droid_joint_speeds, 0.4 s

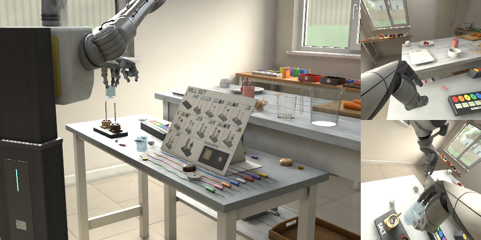R joints 118 29 -103 107 -106 67 -68, 529 53 240, 0 1 -100, 100 -7 0, 42, tips 14 21 134, 26 79 135, 7 80 135, -11 47 60. L joints 71 45 -59 86 90 -51 31, 746 56 241, -25 -43 -87, -87 49 1, 16, tips 15 -28 134, 16 -74 136, 6 -47 80, -11 -43 71. Torso joints 724. Base. Camera -1281 -1116 529, 89 39 -22, 40 -92 0

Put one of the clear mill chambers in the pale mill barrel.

[0.03, -0.18, 0.01, -0.11, 0.00, 0.09, 0.03, 0.74, 0.000, 0.000, 0.000, 0.000, 0.000, 0.000, 0.000, 0.000, 0.000, 0.000, 0.000, 0.000, 0.00, 0.00, 0.00, 0.00, 0.00, 0.00, 0.00, 0.85, 0.000, 0.000, 0.000, 0.000, 0.000, 0.000, 0.000, 0.000, 0.000, 0.000, 0.000, 0.000, 0.000, 0.000, 0.000, 0.000]
